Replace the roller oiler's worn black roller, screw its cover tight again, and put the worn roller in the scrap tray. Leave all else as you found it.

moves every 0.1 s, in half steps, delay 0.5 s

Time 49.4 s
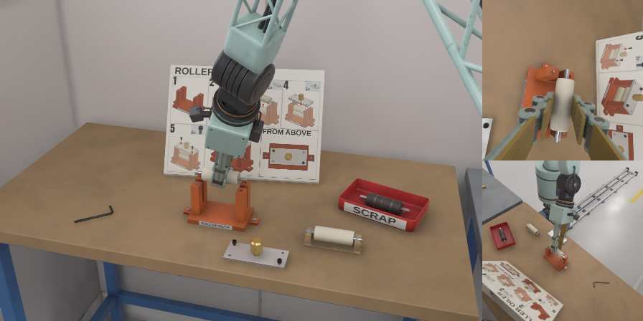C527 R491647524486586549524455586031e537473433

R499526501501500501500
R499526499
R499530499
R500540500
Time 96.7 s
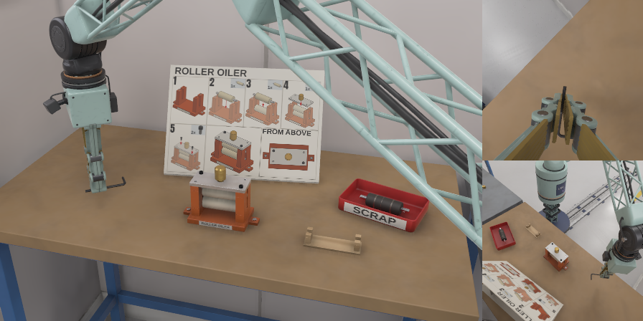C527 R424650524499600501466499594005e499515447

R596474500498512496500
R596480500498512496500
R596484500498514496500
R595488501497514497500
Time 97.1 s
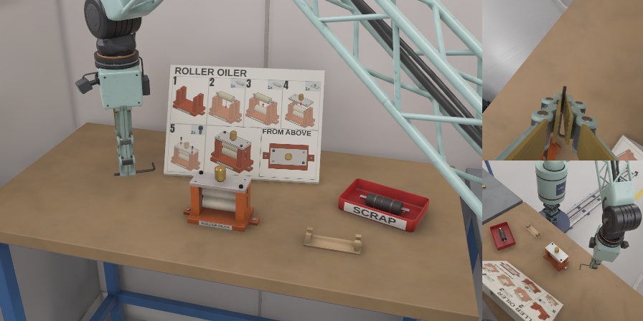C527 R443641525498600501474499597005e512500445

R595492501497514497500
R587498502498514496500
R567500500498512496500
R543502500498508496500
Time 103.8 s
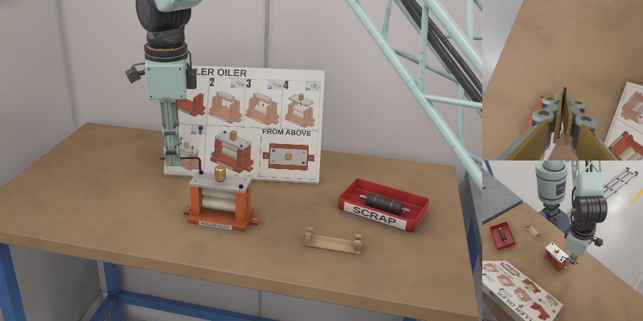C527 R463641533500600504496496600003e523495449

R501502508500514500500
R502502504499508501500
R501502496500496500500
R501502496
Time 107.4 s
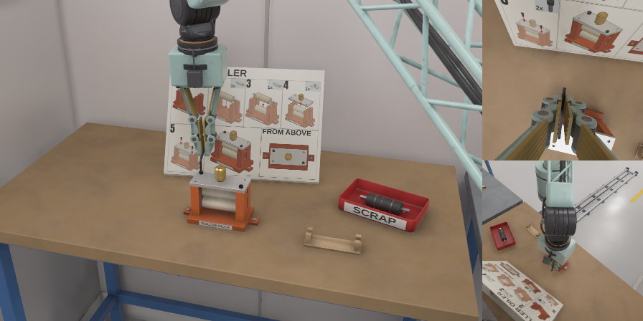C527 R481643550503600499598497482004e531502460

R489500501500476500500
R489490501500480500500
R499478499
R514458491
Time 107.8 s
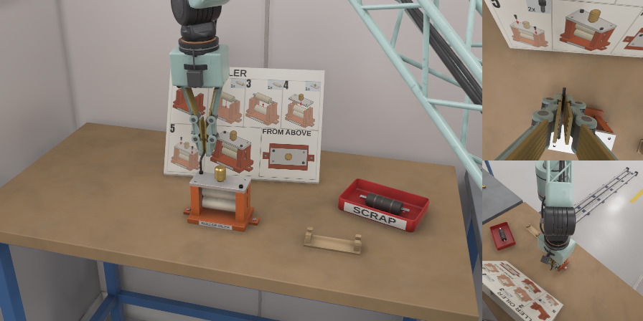C527 R481643550504600499598496480004e531502460

R530448484499498501500
R558452468
R581468454499498499500
R586504448499496499500
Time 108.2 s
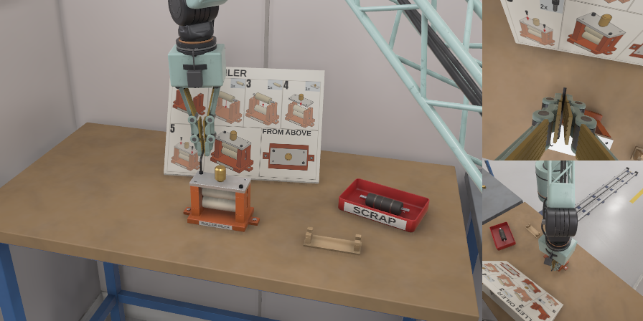C527 R480642550504600500600496492003e530502460

R575534454
R553552470496498496500
R531542480
R514524491
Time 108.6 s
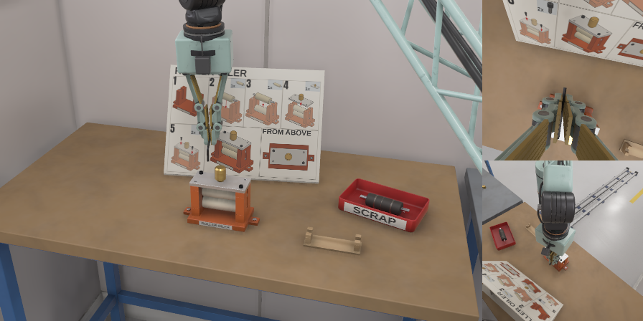C527 R489633545503600500600497493003e538489453

hold
hold
R500500500
hold
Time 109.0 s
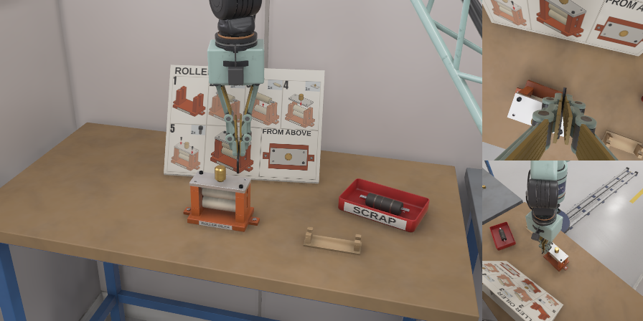C527 R503640536503600500600497495003e544485451

R498500496
R497500492500502503500
R498500490
R499500492499502501500
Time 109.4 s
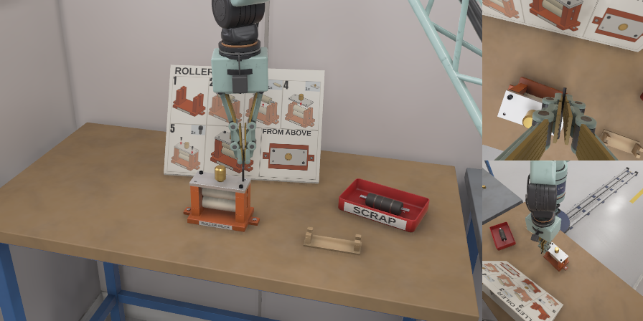C527 R504641536504600499600496495003e543486452

R498502493
R497504495497502500500
R498506496
R500506497
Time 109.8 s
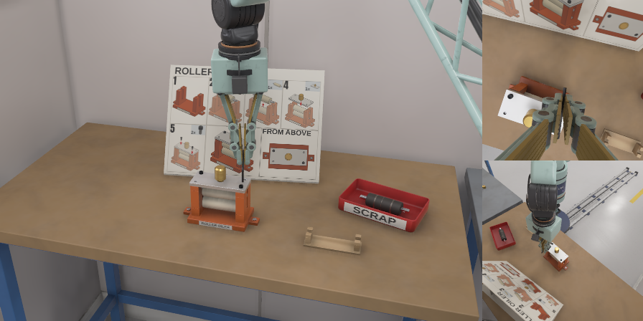C527 R504641535503600500600497495003e544485451

R497504500500496500500
R496502502501494501500
R503502500500502500500
R510502498500514500500
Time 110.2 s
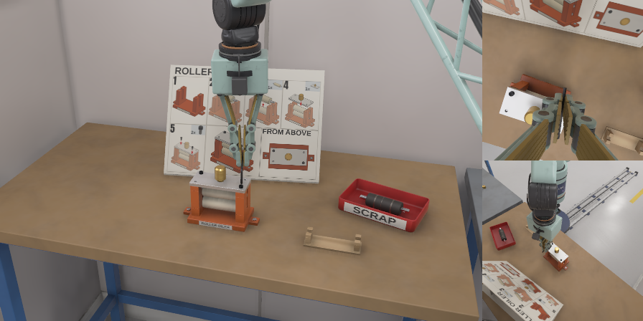C527 R503642533503600499600497493003e543485451

R504502498500508500500
R497500500500496500500
R494502500
R499502501
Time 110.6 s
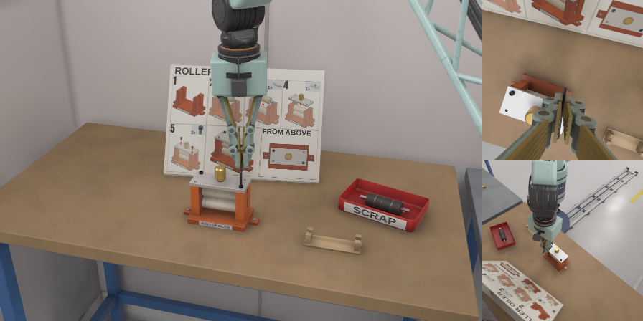C527 R503643533503600499600497495003e543486451

hold
R500500500501500501500
hold
hold
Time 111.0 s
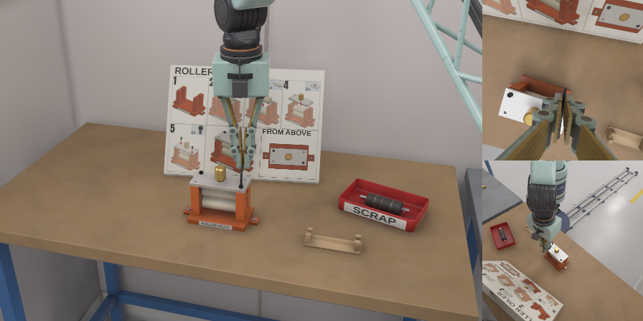C527 R503643533503600499600497493003e543486451

R511500499499518499500
R521500497499538499500
R527498494500548500500
R525498493500548500500
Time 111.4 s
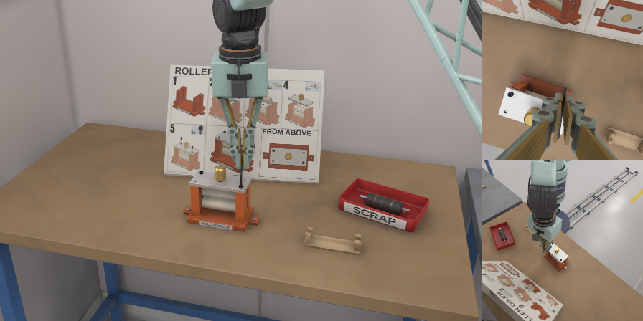C527 R503643533502600499600498493003e543485451

R525498490499548499500
R523500489497548497500
R523500486497548497500
R522500485496548499500
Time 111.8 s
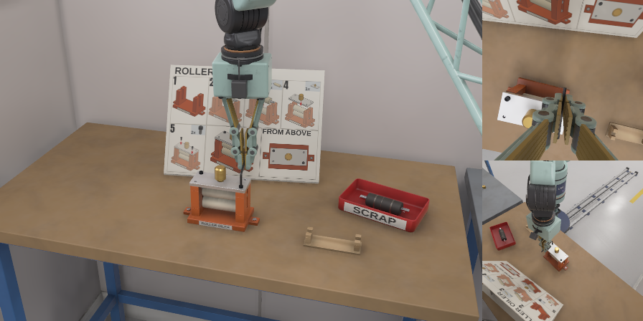C527 R506643533502600499596498471003e546484451

R519500482496548499500
R519500479496550499500
R517500478499550499500
R516500476496550499500
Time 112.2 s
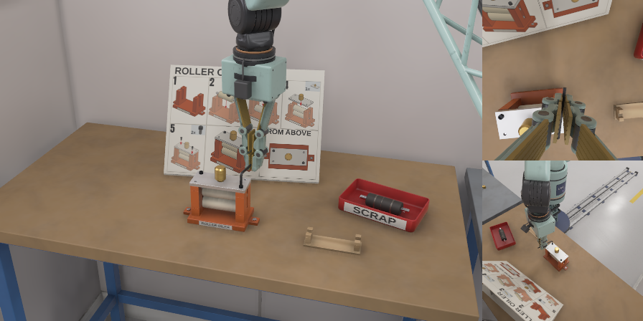C527 R511643530501600499580499440003e549482450

R513500477496550499500
R511500475496550499500
R508500473497550500500
R505500473497550500500
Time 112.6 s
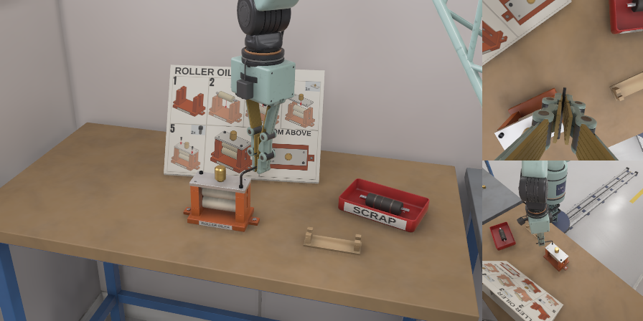C527 R515643527500600499558499419004e551479448

R504500471497550500500
R501500472497550500500
R500500473497546500500
R497500476497540500500
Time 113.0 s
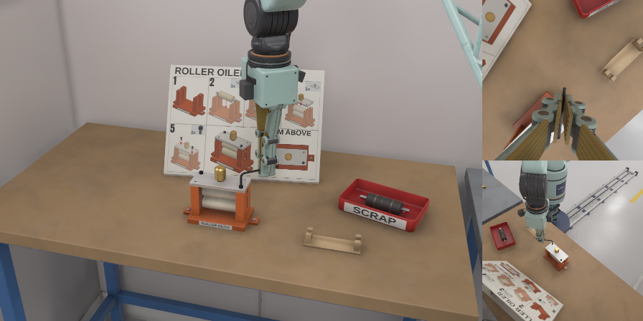C527 R517643522500600499527499404004e552476445

R496500478497538500500
R496500478497536500500
R496500483497524500500
hold
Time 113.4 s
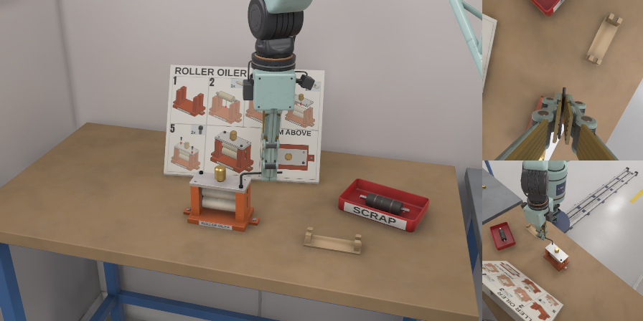C527 R518643517499600499490499401004e553474443

hold
hold
R500500503499488501500
R502498510499476501500
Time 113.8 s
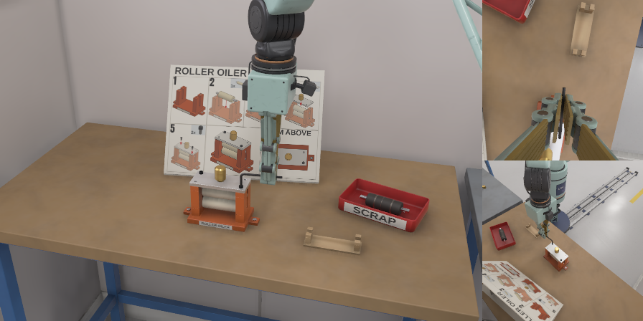C527 R517643514499600499470499405005e553473441

R502488510500482500500
R499478504500488500500
R487476502506476500500
R473482503508456497500
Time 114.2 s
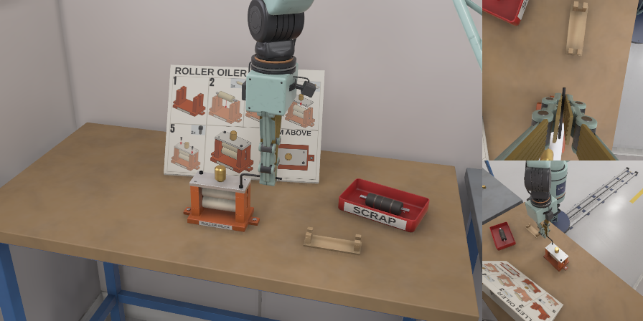C527 R517643514499600498470498405004e553473441

R455488503511434494500
R441492504512418492500
R431494506514410491500
R425496506512408489500
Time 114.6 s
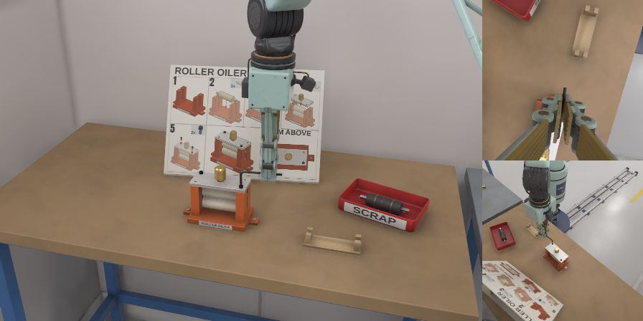C527 R517640515499600498484497401003e553472440

R418498505512408489500
R414500507512410489500
R411502507513410488500
R410504505513410488500
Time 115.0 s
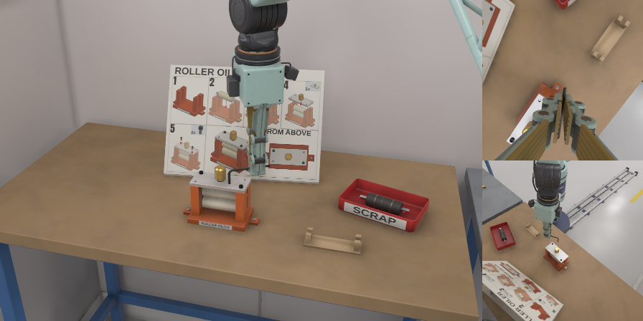C527 R507638516502600505535504406003e545472436

R405510504513408485500
R404510506513408485500
R401514509513410482500
R403518507513410482500
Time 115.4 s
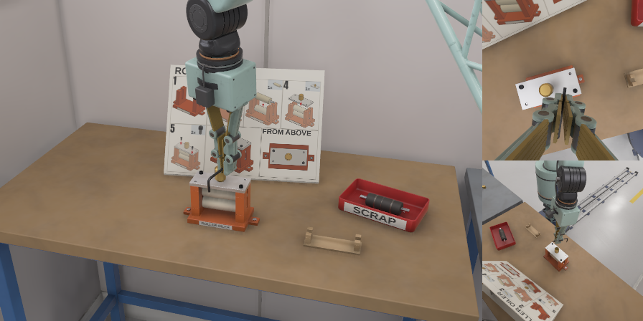C527 R487637517504598517591503458003e535474432

R400522507514410481500
R401524506514410481500
R401528506516412479500
R406534507516412476500
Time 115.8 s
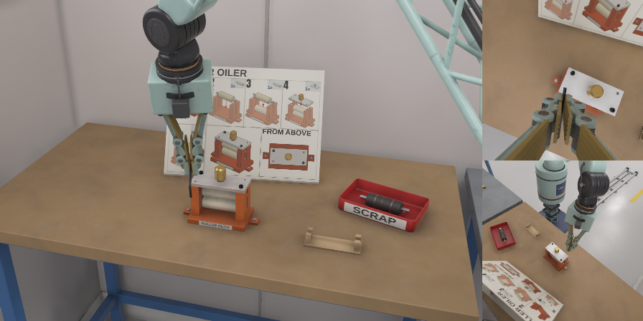C527 R469639518503596526598493516003e523479430

R408538507517412475500
R411544507517412475500
R415548505517412475500
R421552508518414473500
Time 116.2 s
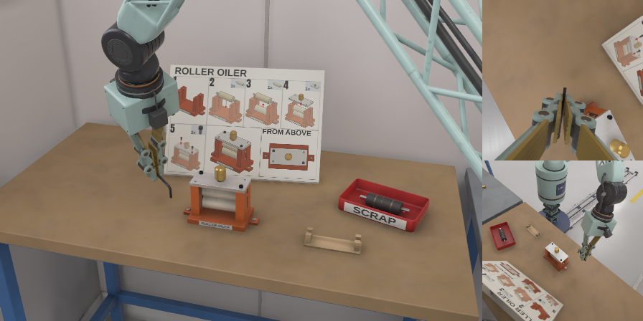C527 R448644519498594534565475572003e511487429

R431556506517418472500
R442556505515426474500
R462556504512448484500
R479554503507470493500
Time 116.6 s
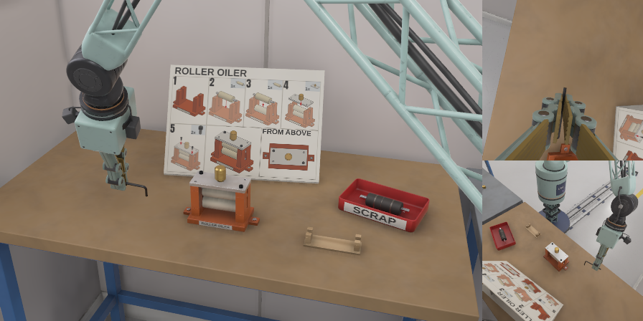C527 R429652520493591541503459591003e500497429

R493542502504486498500
R500530503501496501510
R503516503500500500507
hold
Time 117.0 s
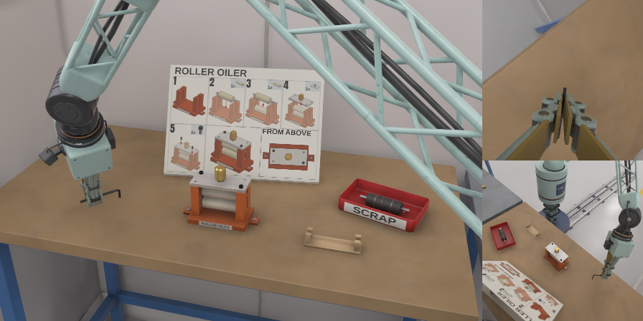C527 R415664521488589544445457571003e491508431

hold
R500502500
hold
hold
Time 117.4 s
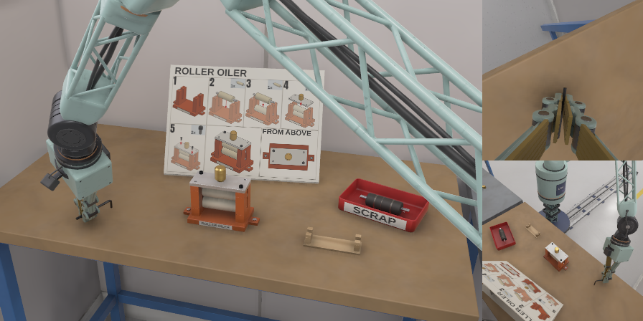C527 R413672521485588546438456565015e489512432

R502482491
R506458481500500500504
R508440475
R510438477500500500511
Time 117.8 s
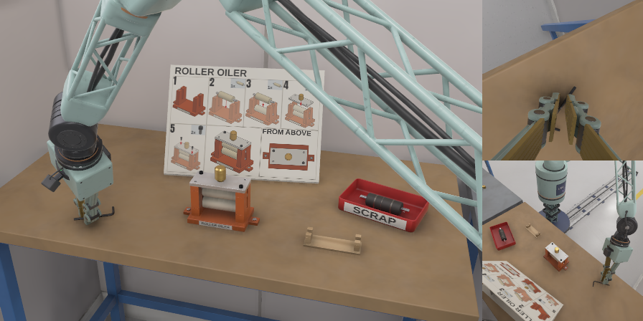C527 R413672521486588545438456565013e489512432

R508430475
R511416472499502499511
R510412471
R510418471497500497507
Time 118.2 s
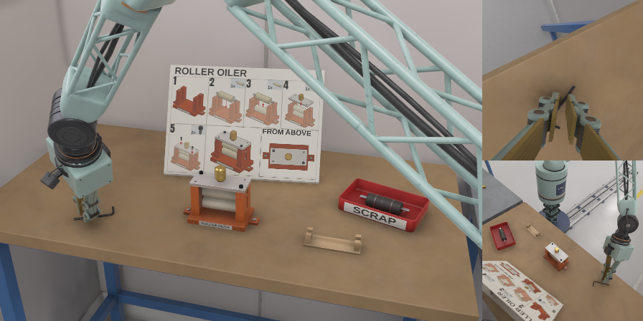C527 R414664518485588546438456564017e491505429

R507432477
R505450483499502499500
R502476491
hold
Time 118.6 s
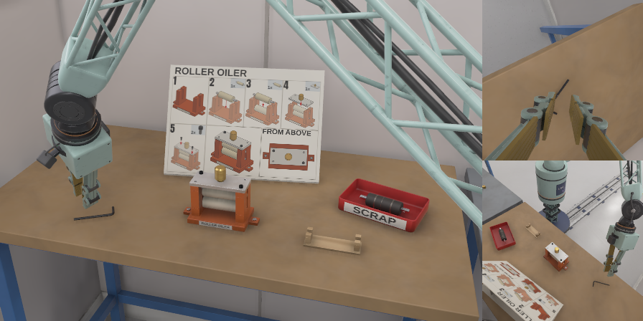C527 R416650513484587546438455564035e498493421

hold
hold
hold
hold
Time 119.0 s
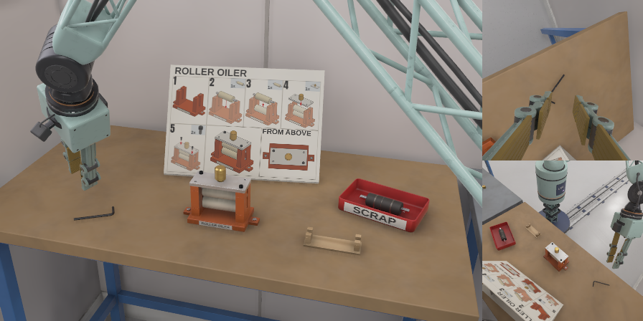C527 R417637509485588546438455565040e502486417

hold
hold
hold
hold
